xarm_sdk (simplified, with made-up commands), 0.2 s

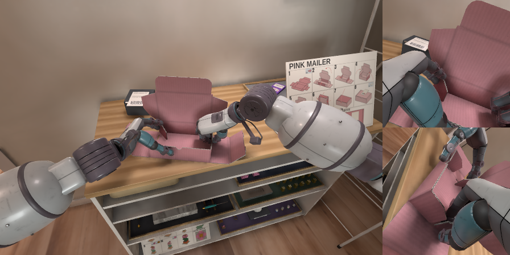R 725 -71 24, 37 -3 -93, 11 99 1, 2, tips 21 41 153, 29 62 152, 6 66 153. L 701 100 58, 37 -69 -62, -92 -39 -11, 117, tips 22 12 151, 30 -126 154, 6 -127 156. Base. Head 0 41. Camera 224 0 513, 76 0 -65, 0 -100 0
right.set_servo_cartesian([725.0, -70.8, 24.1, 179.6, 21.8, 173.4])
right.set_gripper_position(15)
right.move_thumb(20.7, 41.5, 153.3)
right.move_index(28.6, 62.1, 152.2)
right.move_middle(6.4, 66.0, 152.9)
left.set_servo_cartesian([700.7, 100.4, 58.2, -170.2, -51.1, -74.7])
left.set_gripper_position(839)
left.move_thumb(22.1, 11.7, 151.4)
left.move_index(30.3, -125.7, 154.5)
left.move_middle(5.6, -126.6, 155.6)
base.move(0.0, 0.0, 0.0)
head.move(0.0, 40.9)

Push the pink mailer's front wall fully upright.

right.set_servo_cartesian([725.9, -71.9, 38.1, 179.9, 21.3, 173.7])
right.set_gripper_position(7)
right.move_thumb(21.7, 46.5, 152.3)
right.move_index(29.6, 67.1, 154.1)
right.move_middle(5.4, 68.0, 153.9)
left.set_servo_cartesian([703.9, 100.0, 44.7, -175.1, -50.6, -71.0])
left.set_gripper_position(730)
left.move_thumb(21.5, 6.5, 152.5)
left.move_index(18.3, -111.5, 156.3)
left.move_middle(10.6, -135.6, 153.6)
base.move(0.1, 0.0, 0.0)
